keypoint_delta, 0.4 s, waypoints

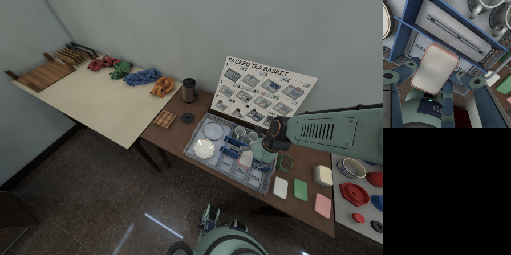R 273 557 185, 1 100 0, 90 -1 -44, 37, tips 0 -58 149, 8 7 147, -9 7 147. Base. Head 28 58. Camera 698, 0 85 53, 100 0 0

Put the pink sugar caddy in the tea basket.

R443549503513499497486500509t500510500i498493498m502493498
